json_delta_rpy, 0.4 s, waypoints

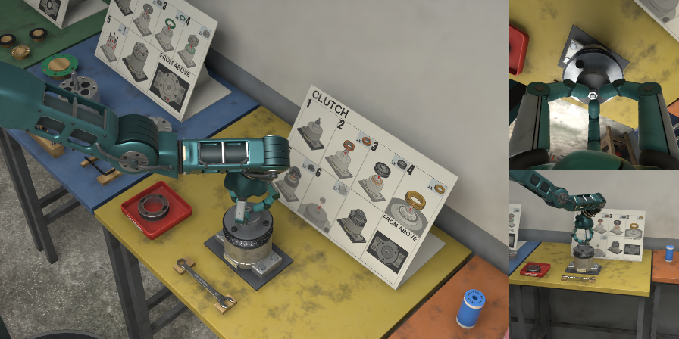R 571 42 970, 0 0 -100, 59 -81 0, 19, tips 0 -17 136, 16 9 136, -15 9 137. Camera 442 -976 2177, 10 69 -72, 99 -14 0

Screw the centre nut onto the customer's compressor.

{"arm": {"position": {"x": -0.8, "y": 1.2, "z": -0.1}, "rotation": {"roll": 0.0, "pitch": 0.0, "yaw": 7.0}, "thumb": {"thumb_x": 0.0, "thumb_y": -0.1, "thumb_z": 0.1}, "index": {"index_x": 0.0, "index_y": 0.3, "index_z": -0.1}, "middle": {"middle_x": -0.5, "middle_y": 0.6, "middle_z": -0.7}}}
